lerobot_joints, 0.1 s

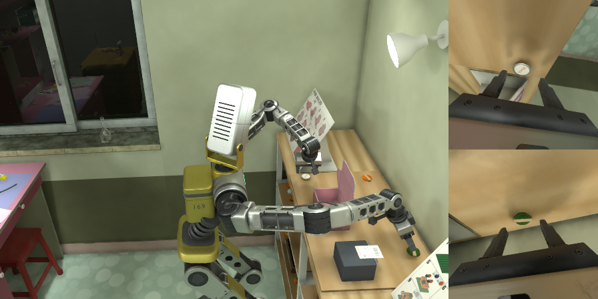R joints 108 31 -116 58 -81 61 -151, 670 -272 70, 45 -2 -89, 5 100 0, 67. L joints 118 36 -113 109 -84 101 -31, 420 223 69, 6 45 -89, -99 13 0, 67. Torso joints 316. Base. Camera -16 -1353 1121, 4 86 -50, 100 -7 -4
{"right_j1.pos": 108.1, "right_j2.pos": 31.2, "right_j3.pos": -115.6, "right_j4.pos": 58.2, "right_j5.pos": -81.3, "right_j6.pos": 61.2, "right_j7.pos": -150.5, "right_grip.pos": 61, "left_j1.pos": 117.8, "left_j2.pos": 35.6, "left_j3.pos": -113.3, "left_j4.pos": 108.7, "left_j5.pos": -84.3, "left_j6.pos": 100.7, "left_j7.pos": -31.1, "left_grip.pos": 61, "t1.pos": 315.5, "forward.pos": 0.0, "left.pos": 0.0, "turn_left.pos": 0.0}

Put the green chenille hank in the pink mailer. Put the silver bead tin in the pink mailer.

{"right_j1.pos": 103.9, "right_j2.pos": 28.7, "right_j3.pos": -115.0, "right_j4.pos": 52.5, "right_j5.pos": -81.0, "right_j6.pos": 59.1, "right_j7.pos": -153.2, "right_grip.pos": 61, "left_j1.pos": 115.2, "left_j2.pos": 37.2, "left_j3.pos": -115.2, "left_j4.pos": 109.4, "left_j5.pos": -87.9, "left_j6.pos": 98.3, "left_j7.pos": -31.3, "left_grip.pos": 61, "t1.pos": 315.5, "forward.pos": 0.1, "left.pos": 0.0, "turn_left.pos": 0.0}
